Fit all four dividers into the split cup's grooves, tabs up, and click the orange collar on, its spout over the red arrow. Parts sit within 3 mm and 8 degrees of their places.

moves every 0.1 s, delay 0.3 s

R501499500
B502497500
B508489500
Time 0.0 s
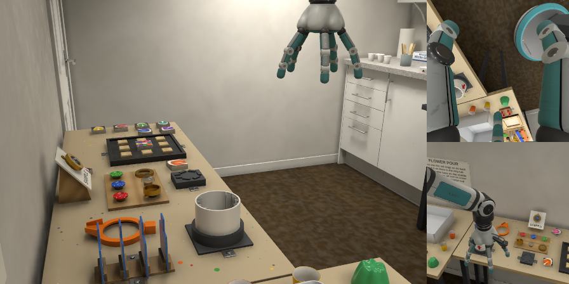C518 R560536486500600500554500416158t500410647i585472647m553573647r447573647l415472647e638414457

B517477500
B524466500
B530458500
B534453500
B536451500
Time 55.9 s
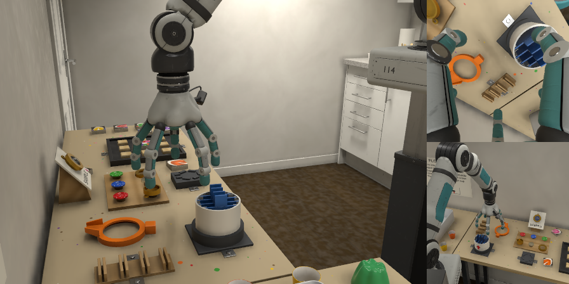C518 R480574432500600500513500401141t500424647i577475647m547565647r453565647l424475647e553440449

R467519501500511501500t500498500i497501500m498498500r502498500
R474528501500511501500t500500501m498497500r502497500
R482536501500510501500t500498500i499500500m499499500r500499500
R490538500500509501500t500508501i489504501m493490501r507490501l512504501
R496534500500506501500t500501500i499500500m500499500r500499500l501500500
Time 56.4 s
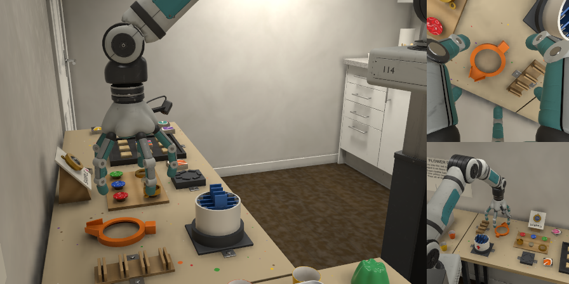C518 R459580432501600500495500400128t500427646i568478647m542558647r458558647l432478647e542456449

R499527500500503501500t500504500i495501500m497496500r503496500l505501500
R501517500t500498499i505498499m503504499r497504499l495498499
R501509500l496499500
R501503501l496499500
hold
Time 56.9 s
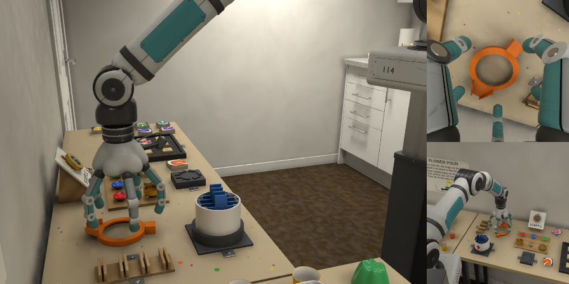C518 R455598432500600500484500401119t500431647i563479647m539554647r461554647l437479647e536474448

Ri501500500
hold
R501500500
R501504500500501500500
R501508500
R501513500
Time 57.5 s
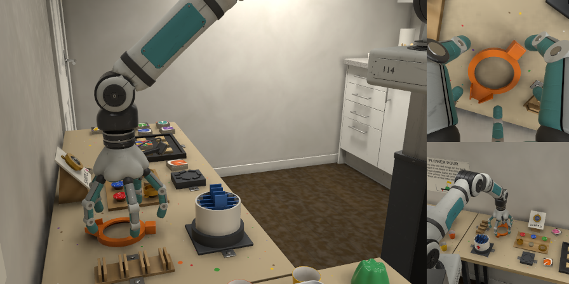C518 R455600432500600500484500401124t500429646i567478647m541557646r459557646l433478647e535476448

R501514501
R502512501
R501506500
R501502500
hold
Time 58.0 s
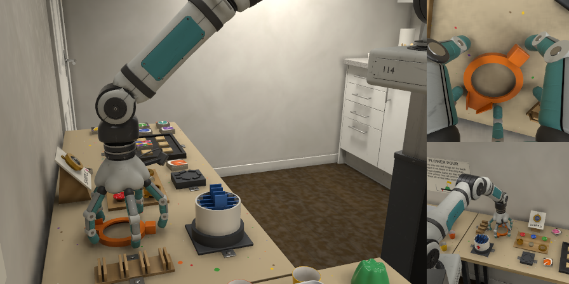C518 R455606432500600500483500402124t500429646i567478647m541557646r459557646l433478647e535480448

hold
Rt500503500i498501500m498498500r501498500l501500500
Rt500506500i495502500m496495500r504495500l504502500
Rt500509500i492503500m495492500r506493500l508503500
Rt500511500i490503500m494491500r507491500l510503500
Ri489504500m493490500r507491500l511503500
Rt500506500i500500501m493490500r499500500l499500500
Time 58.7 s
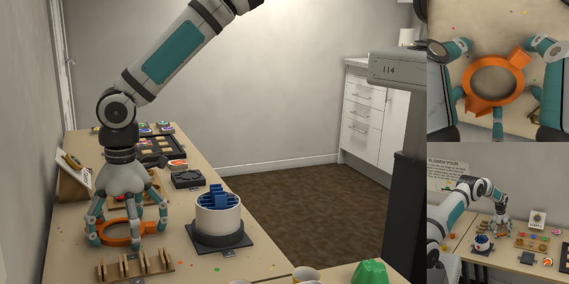C518 R455607432500600500483500402117t500433646i564479647m539554646r461554646l435479647e534482448

Rt500504500i500500501m493491500r499501500
Rt500505500i499500500m497496500l498500500
Rt500507500i501500500m497497500
Rt500504500m500501500
Rt500504500
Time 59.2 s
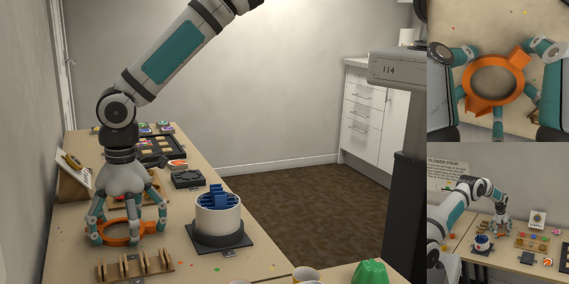C518 R455607432500600500483500402097t500444646i563480647m530541646r462552646l438480647e534482448

Rt500507499i489504500m494491498r507490500l511504500
Rt500522494i465511494m480472489r521470494l534511494
Rt500536486i447517483m470458475r533455481l553517483
R501498500t500539483i444519478m468457470r536452476l557518477
R501492500i445519479m468459471l557518478
R501484501500501500500t500538484
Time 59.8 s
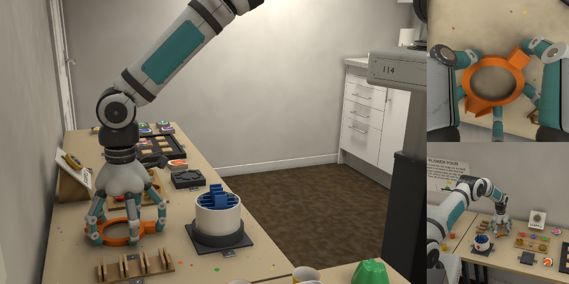C518 R455607432500600500483500402090t500450646i560480647m528538646r463550647l440481647e534482448

R501472501500510500500l557517478
R502463500500521500500
R505461500500534500500
R509464500500544500500
R513469499500549500500
